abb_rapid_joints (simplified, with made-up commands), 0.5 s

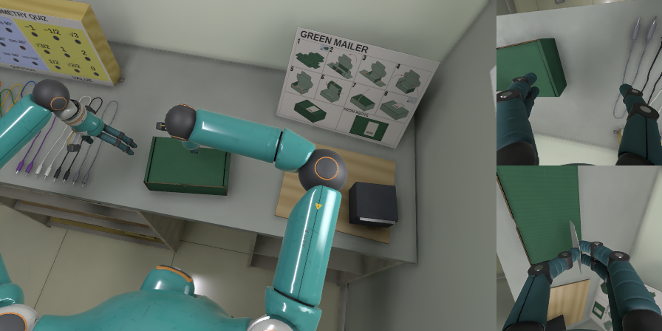R joints 111 46 -77 97 81 -84 80, 546 -45 1038, 39 -1 -92, 92 -6 39, 0, tips 0 -7 145, 12 6 146, -12 7 146. L joints 84 60 -50 87 94 -94 -60, 540 209 994, 2 -21 -98, 26 95 -19, 125, tips 0 72 146, 12 -70 147, -12 -70 147. Torso joints 460. Base. Camera 84 -167 1855, 42 -2 -91, 1 -100 3
T_ROB_R: MoveAbsJ [110.6,45.5,-76.6,97.0,80.8,-84.5,79.9], v10, fine, tool0;
T_ROB_R: g_MoveTo 0.0;
T_ROB_R: Set_thumb [0.0,-6.8,145.0];
T_ROB_R: Set_index [11.5,6.3,146.4];
T_ROB_R: Set_middle [-11.5,6.8,146.3];
T_ROB_L: MoveAbsJ [83.6,60.4,-50.2,87.1,94.0,-94.1,-60.3], v10, fine, tool0;
T_ROB_L: g_MoveTo 124.8;
T_ROB_L: Set_thumb [0.0,71.5,145.8];
T_ROB_L: Set_index [11.5,-70.4,146.7];
T_ROB_L: Set_middle [-11.5,-70.4,146.7];
Set_torso [460.1];
Set_base [0.0,0.0,0.0];

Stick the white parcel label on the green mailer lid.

T_ROB_R: MoveAbsJ [111.0,42.4,-77.1,94.6,79.5,-83.7,80.6], v40, fine, tool0;
T_ROB_R: Set_thumb [0.0,-0.3,141.9];
T_ROB_R: Set_index [11.5,0.3,144.0];
T_ROB_R: Set_middle [-11.5,1.3,144.2];
T_ROB_L: MoveAbsJ [83.4,60.4,-50.3,87.0,93.9,-94.0,-60.4], v10, fine, tool0;
T_ROB_L: g_MoveTo 124.3;
T_ROB_L: Set_thumb [0.0,71.2,145.6];
T_ROB_L: Set_index [11.5,-69.8,146.6];
T_ROB_L: Set_middle [-11.5,-69.8,146.5];
Set_base [0.1,0.0,0.0];
